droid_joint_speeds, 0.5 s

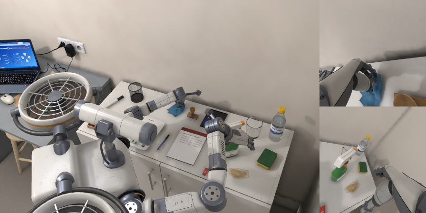R joints 99 16 -81 84 -117 88 -113, 531 9 232, 0 0 -100, 100 0 0, 96, tips 15 -12 123, 21 106 124, 4 106 125, -13 107 122, -28 104 102. L joints 35 52 -20 70 17 -86 72, 464 537 26, -1 3 -100, -21 -98 -3, 0, tips 19 -49 120, 25 -61 126, 5 -48 121, -10 -41 61, -21 -39 56. Torso joints 485. Camera 95 -703 1303, 14 70 -70, 95 -29 -10

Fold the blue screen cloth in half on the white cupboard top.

[0.00, 0.00, 0.00, 0.00, 0.00, 0.00, 0.00, 0.00, 0.000, 0.000, 0.000, 0.000, 0.000, 0.000, 0.000, 0.000, 0.000, 0.000, 0.000, 0.000, 0.000, 0.000, 0.000, 0.00, 0.00, 0.00, 0.00, 0.00, 0.00, 0.00, 0.84, 0.000, 0.007, 0.001, 0.000, -0.009, 0.000, 0.000, -0.008, 0.000, 0.000, 0.001, 0.006, -0.001, 0.001, 0.002, 0.000]
